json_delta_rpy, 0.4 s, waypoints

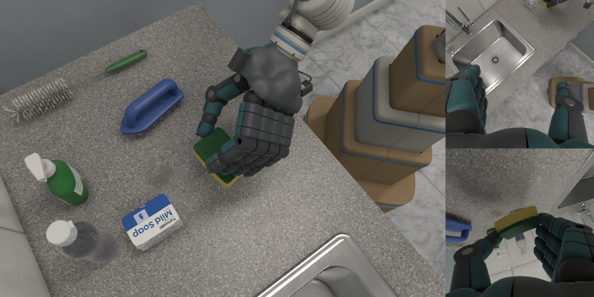R 496 -571 145, 64 -40 -66, 71 64 30, 71, tips 0 -51 181, 43 47 184, 14 47 184, -14 47 184, -43 47 184. L 637 -62 316, 12 -52 -85, -99 -8 -9, 156, tips 0 97 180, 43 -93 183, 14 -93 183, -14 -93 183, -43 -93 183. Camera 716 -533 637, -39 -7 -92, -19 98 1

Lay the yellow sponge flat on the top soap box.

{"right": {"position": {"x": 59.0, "y": -51.7, "z": 18.8}, "rotation": {"roll": -1.0, "pitch": -1.5, "yaw": -3.4}, "grip": 0.44, "thumb": {"thumb_x": 0.0, "thumb_y": 1.5, "thumb_z": -0.1}, "index": {"index_x": 0.0, "index_y": -0.9, "index_z": -0.1}, "middle": {"middle_x": 0.0, "middle_y": -0.9, "middle_z": -0.1}, "ring": {"ring_x": 0.0, "ring_y": -0.9, "ring_z": -0.1}, "little": {"little_x": 0.0, "little_y": -0.9, "little_z": -0.1}}, "left": {"position": {"x": 0.1, "y": -0.5, "z": -0.1}, "rotation": {"roll": 0.0, "pitch": 0.1, "yaw": 0.0}}}
